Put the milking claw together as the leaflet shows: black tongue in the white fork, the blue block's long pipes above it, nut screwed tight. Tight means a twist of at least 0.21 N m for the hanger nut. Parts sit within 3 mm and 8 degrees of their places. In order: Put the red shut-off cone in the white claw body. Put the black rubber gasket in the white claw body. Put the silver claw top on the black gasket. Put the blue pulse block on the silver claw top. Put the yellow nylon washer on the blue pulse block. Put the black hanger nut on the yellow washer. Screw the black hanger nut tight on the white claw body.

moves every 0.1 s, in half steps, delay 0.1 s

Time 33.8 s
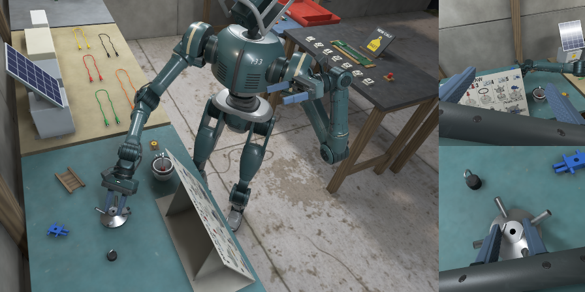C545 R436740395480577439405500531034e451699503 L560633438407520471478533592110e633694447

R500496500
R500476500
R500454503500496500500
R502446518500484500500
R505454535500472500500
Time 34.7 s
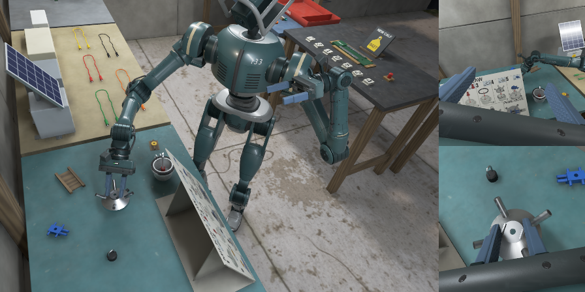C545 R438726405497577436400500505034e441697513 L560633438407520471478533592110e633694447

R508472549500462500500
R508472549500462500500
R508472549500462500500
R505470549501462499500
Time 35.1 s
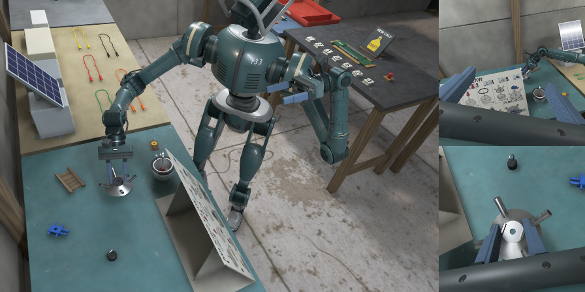C545 R440720415515577437403500477034e434694522 L560633438407520471478533592110e633694447

R505472549501462499500
R508470549500462500500
R506472551500462500500
R505472552501462499500
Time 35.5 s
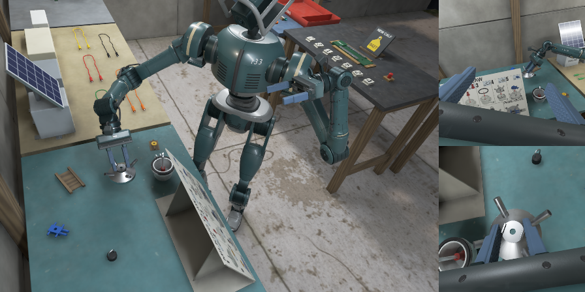C545 R441714426531577444413500451034e429691528 L560633438407520471478533592110e633694447

R505472552501462499500
R505470549500462500500
R505472549500464500500
R504474548501466499500
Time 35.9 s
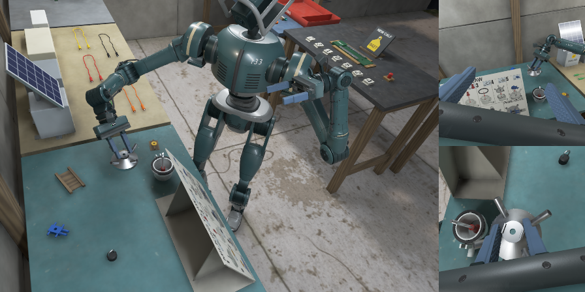C545 R442708436546577455430500429034e427688532 L560633438407520471478533592110e633694447

R502478541501472499500
R502484530500478500500
R502492516500488500500
hold
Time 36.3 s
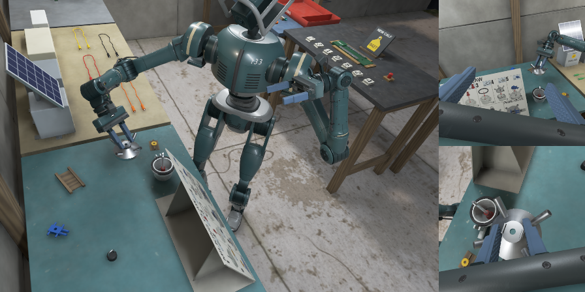C545 R443704444553577464445500417034e425685534 L560633438407520471478533592110e633694447

hold
hold
R528500502
R558502506e506518508
R585504510
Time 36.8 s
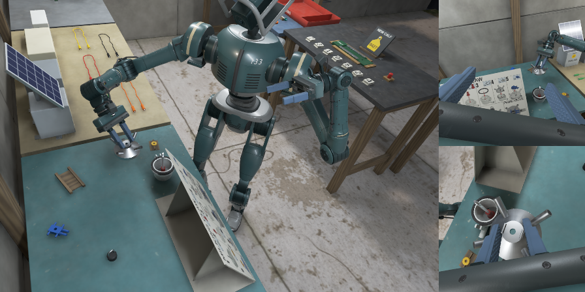C545 R445704444554577465445500417034e425686535 L560633438407520471478533592110e633694447

R599502513
R605502513499498499500
R599506513
R575514509
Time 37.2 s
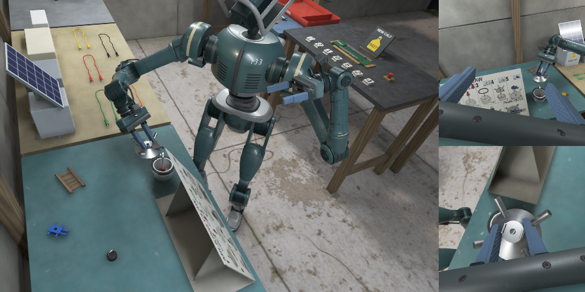C545 R464705447554577465445500417034e427690536 L560633438407520471478533592110e633694447

R547522506
R520528503500500500500
R506530500
R500520500
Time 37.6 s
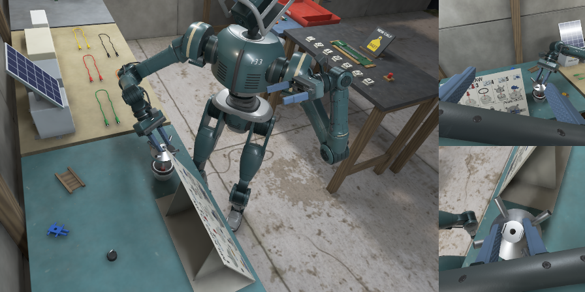C545 R476709448554577465445500416034e428693536 L560633438407520471478533592110e633694447

hold
hold
hold
R499502501
R499506501
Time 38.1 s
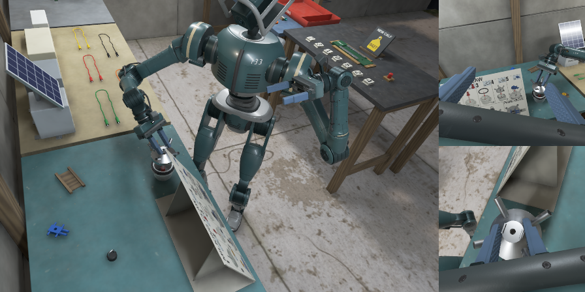C545 R476712448554577465445500416034e429694536 L560633438407520471478533592110e633694447

R500510500
R500512500
R501512501
R500512500
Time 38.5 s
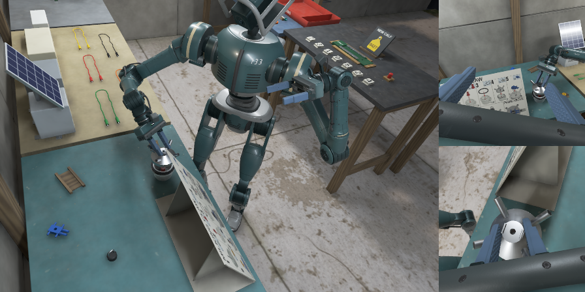C545 R475714448554577465445500416034e429695537 L560633438407520471478533592110e633694447

R500510500
R500510500
R501514501
R500512500
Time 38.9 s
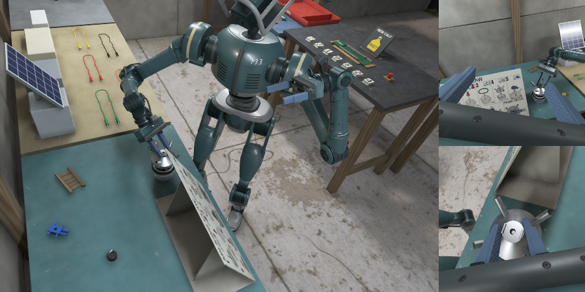C545 R475717448554577465445500416034e429695538 L560633438407520471478533592110e633694447

R500510500
R500510500
R500510500
R500510500
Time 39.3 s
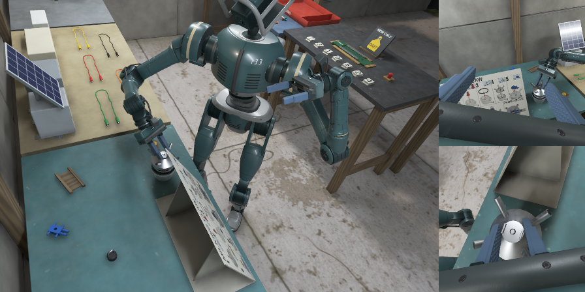C545 R475719448554577465445500416034e430696538 L560633438407520471478533592110e633694447

R500510500
R500512500
R499512501
hold
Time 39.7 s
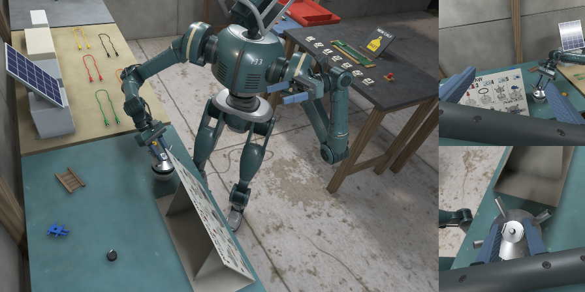C545 R475722448554577465445500416034e430697539 L560633438407520471478533592110e633694447

R500502500
R500500500
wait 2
R500500500499500499500
R500502500
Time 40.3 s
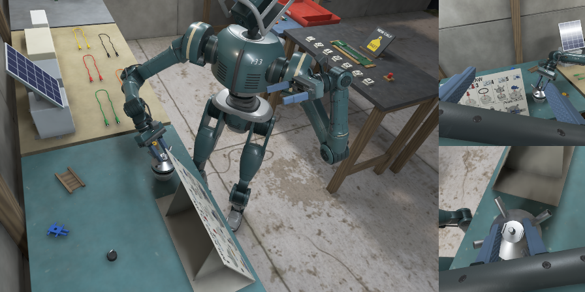C545 R475723448554577464445500416034e430697539 L560633438407520471478533592110e633694447

R500506500499500499500
R500508500
R500510500
R500512500
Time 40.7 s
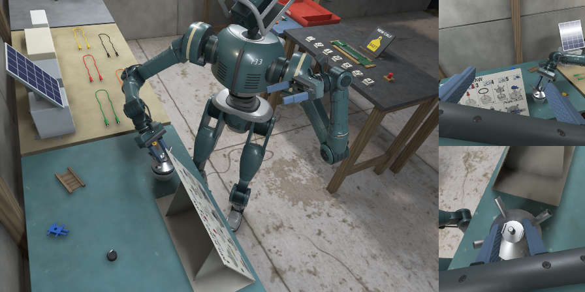C545 R475724448554576464445499416034e430698540 L560633438407520471478533592110e633694447

R500514500
R501518501
R500522503
R500526503
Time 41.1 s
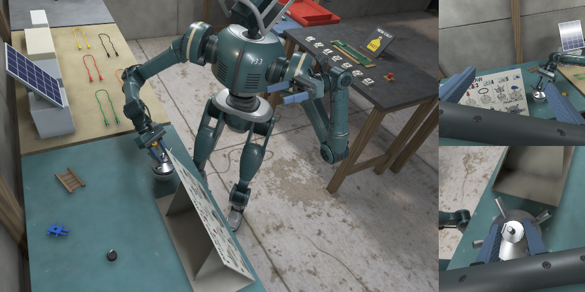C545 R475725448555575463445499417035e431698540 L561633438407520471478533592110e633694447

R501528504
R501532504
R500536503
R500540503
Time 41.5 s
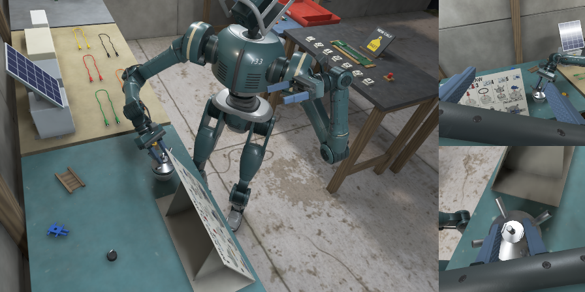C545 R475725448556574462445499417034e431699541 L561633439407520471478533592110e633694447

R500542503
R500502500503500503500
hold
hold
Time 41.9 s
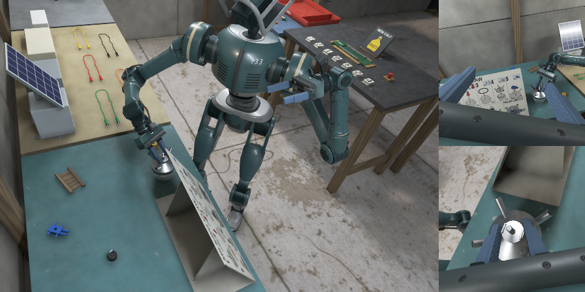C545 R475725448556575463445500416034e431699541 L560633438407520471478533592110e633694447

hold
hold
hold
R501492504497500500500
R501484504494500497500
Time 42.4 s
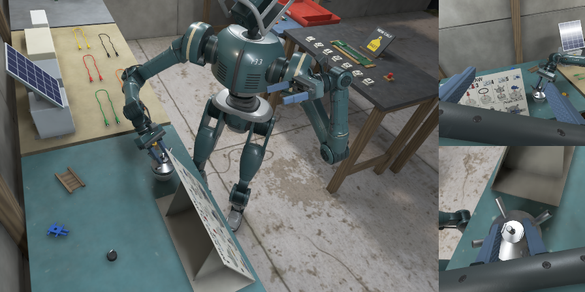C545 R475725448555575463445499416034e431699540 L560633438407520471478533592110e633694446

R499484501494500497500
hold
hold
hold
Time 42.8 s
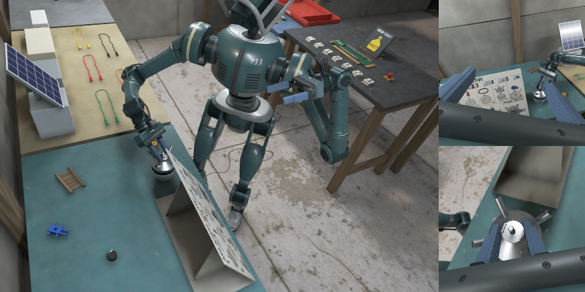C545 R475723448556573461445497417034e430698542 L560633438407520471478533592110e633694447

R500498500499494499500
R501498501499490499500
hold
R501498499
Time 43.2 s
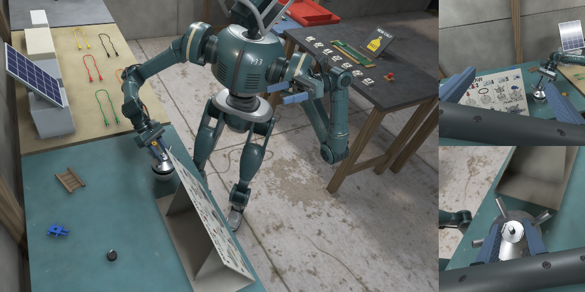C545 R475723448558572463449497414034e430698541 L560633438407520471478533592110e633694447

hold
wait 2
R499502501
R499506501
R500508500
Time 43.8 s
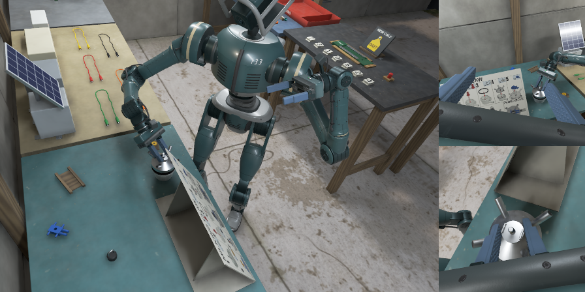C545 R475723448558572463449497414034e430698541 L560633438407520471478533592110e633694447

R500510500
R500510500
R500512500
R500512500
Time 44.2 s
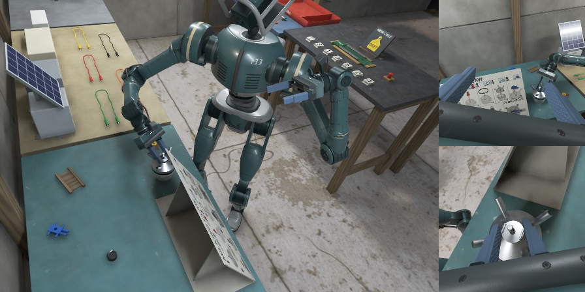C545 R475725448558572463449497414034e431699541 L560633438407520471478533592110e633694447

R500516500
R500520500
R500524500
R499528501
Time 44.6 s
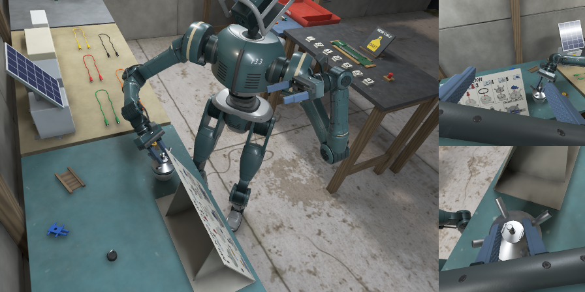C545 R475726448559572462449497414034e431699542 L561633438407520471478533592110e633694447

R500530503503500503500
R501534501
R501538501
hold
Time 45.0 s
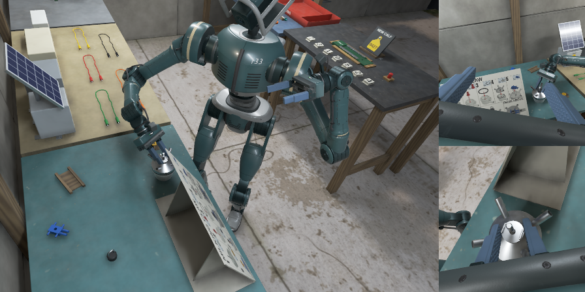C545 R475726448559571462449497414034e431699542 L561633439407520471478533592110e633694447

R499502499500500500500
R499502499503500503500
hold
R501502501
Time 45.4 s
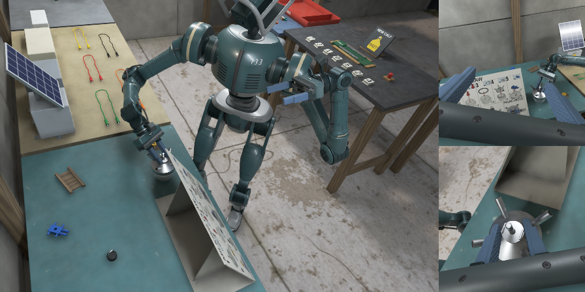C545 R475726448560571462449497414034e431699542 L560633438407520471478533592110e633694447

hold
hold
R500500500
hold
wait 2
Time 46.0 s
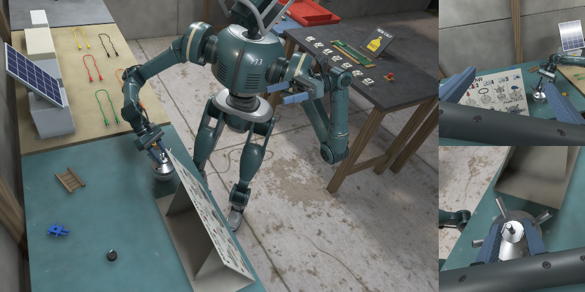C545 R475726448559572463449497414034e431699541 L560633438407520471478533592110e633694447

R500500500500500500514
hold
hold
hold
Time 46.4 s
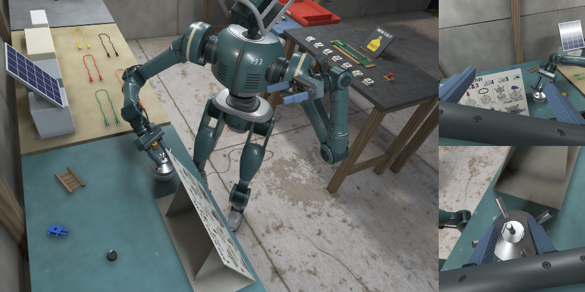C545 R475726448559572463449498414048e431699541 L560633438407520471478533592110e633694447

hold
R497486503501500501500
R493464507
R480444514
R466430523
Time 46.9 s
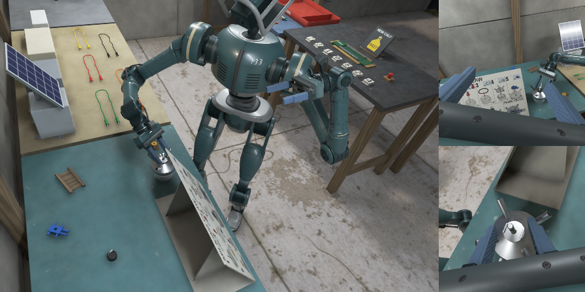C545 R475723449559572463449498414048e430698541 L560633438407520471478533592110e633694447

R464434523
R471448519501500501500
R480468512
R492486506500500500500
